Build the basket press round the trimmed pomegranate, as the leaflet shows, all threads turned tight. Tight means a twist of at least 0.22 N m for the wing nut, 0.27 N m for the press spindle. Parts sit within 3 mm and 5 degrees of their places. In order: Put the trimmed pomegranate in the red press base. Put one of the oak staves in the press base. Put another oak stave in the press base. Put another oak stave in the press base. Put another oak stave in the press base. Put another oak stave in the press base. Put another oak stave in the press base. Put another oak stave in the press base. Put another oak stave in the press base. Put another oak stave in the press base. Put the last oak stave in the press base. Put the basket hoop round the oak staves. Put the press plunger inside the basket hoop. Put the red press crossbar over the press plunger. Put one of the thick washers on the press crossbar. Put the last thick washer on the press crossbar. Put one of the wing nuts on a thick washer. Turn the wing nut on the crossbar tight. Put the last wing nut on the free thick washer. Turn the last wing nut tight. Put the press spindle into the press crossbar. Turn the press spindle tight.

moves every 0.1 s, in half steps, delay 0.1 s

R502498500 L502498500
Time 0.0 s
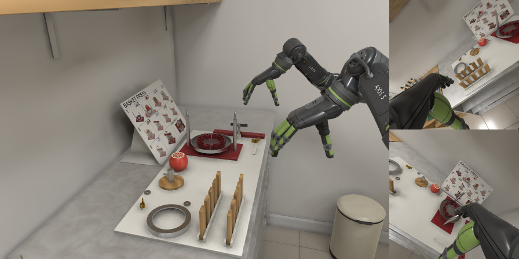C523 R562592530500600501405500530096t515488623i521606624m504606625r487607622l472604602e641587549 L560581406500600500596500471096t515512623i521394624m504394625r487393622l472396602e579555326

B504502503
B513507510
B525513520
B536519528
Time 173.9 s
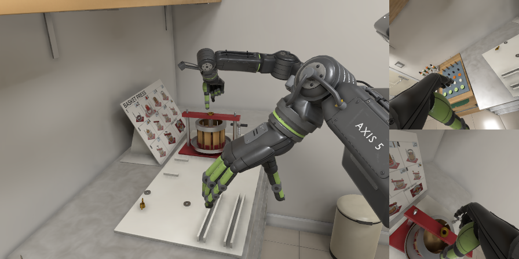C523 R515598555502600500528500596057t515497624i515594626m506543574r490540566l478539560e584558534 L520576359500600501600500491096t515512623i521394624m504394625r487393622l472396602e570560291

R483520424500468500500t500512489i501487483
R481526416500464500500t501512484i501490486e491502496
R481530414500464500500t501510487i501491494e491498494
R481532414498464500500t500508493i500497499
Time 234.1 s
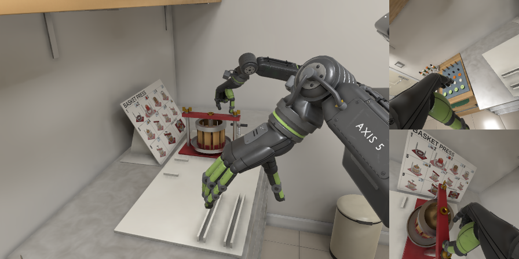C523 R531605556501600500432501574032t519513625i515576625m506544574r490540566l479539560e621575546 L520576359500600501600500491096t515512623i521394624m504394625r487393622l472396602e570560291

R538498509t496506499
R540500494t495503499
R535500479t494500500e529504500
R526500468t494497500e516506501
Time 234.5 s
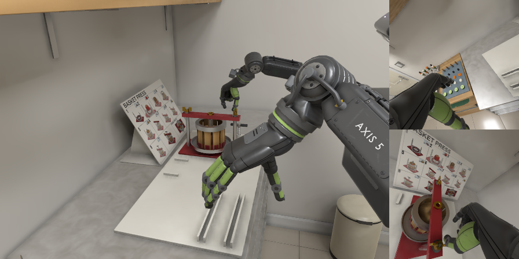C523 R537605558501600500433500574021t519524624i515576625m506544574r490540566l479539560e628574546 L520576359500600501600500491096t515512623i521394624m504394625r487393622l472396602e570560291

R511500461t495494501
R496498460t497492501
R479498465t500492501
R469498476t502493501
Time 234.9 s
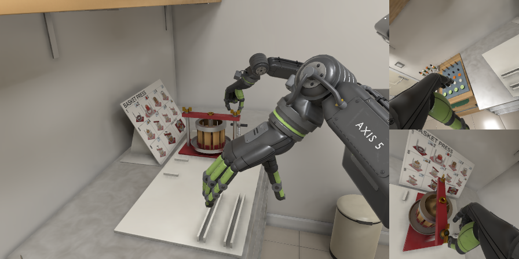C523 R540605551501600500433500574022t511523624i515576625m506544574r490540566l479539560e629575546 L520576360500600501600500491096t515512623i521394624m504394625r487393622l472396602e570561292

R464498491t504495501
R464496505t506498501e467494500
R471496520t507501500e477494498
R482498530t506504500e487496498
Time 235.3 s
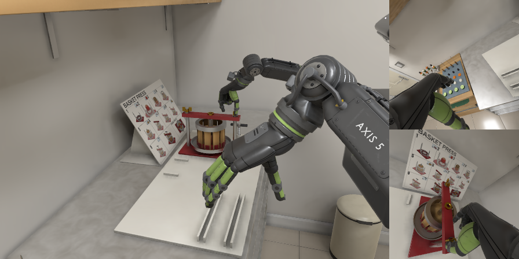C523 R533605550501600500432501574032t511512625i515576625m506544574r490540566l479539560e622575546 L520576359500600501600500491096t515512623i521394624m504394625r487393622l472396602e570560292

R497500535t504506500
R511498536t502508500
R526498529t500508499
R536498517t497508499
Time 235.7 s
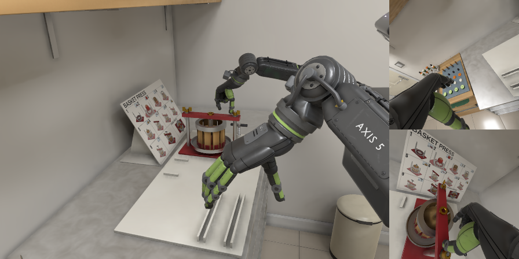C523 R531605556501600500432501574031t519514625i515576625m506544574r490540566l479539560e622574546 L520576359500600501600500491096t515512623i521394624m504394625r487393622l472396602e570560291

R541498502
R541498490t494502500e532504498
R532498475t494498500e522506500
R520500465t494495500e513504502
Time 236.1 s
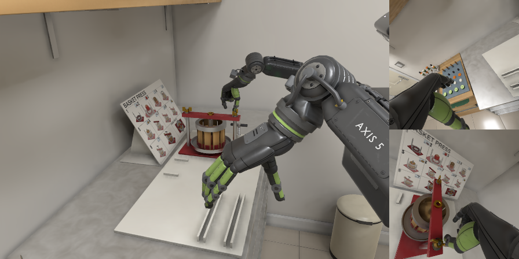C523 R538605558501600500433500574020t518525624i515576625m506544574r490540566l479539560e629574546 L520576359500600501600500491096t515512623i521394624m504394625r487393622l472396602e570560291

R504498460t496493500
R490498461t498492501
R476498470t501493501
R468498482t503494501
